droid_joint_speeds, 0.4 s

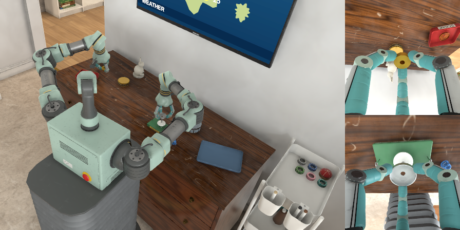R joints 97 10 -96 75 -116 106 -20, 555 -11 109, 0 0 -100, -63 -78 0, 42, tips 0 -28 146, 25 14 146, -25 15 146. L joints 105 60 -87 95 -137 114 124, 559 419 226, 34 14 -93, -61 79 -11, 24, tips 0 19 147, 17 -10 146, -18 -10 147. Torso joints 251. Base. Camera -579 -641 1216, 68 34 -65, 53 -84 12

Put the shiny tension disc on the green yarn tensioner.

[-0.04, 0.00, -0.01, -0.01, -0.02, -0.03, 0.00, 0.81, 0.000, 0.000, 0.000, 0.000, 0.000, 0.000, 0.000, 0.000, 0.000, 0.00, 0.00, 0.00, 0.00, 0.00, 0.00, 0.00, 0.94, 0.000, 0.000, 0.000, 0.000, 0.000, 0.000, 0.000, 0.000, 0.000, 0.000, 0.000, 0.000, 0.000]
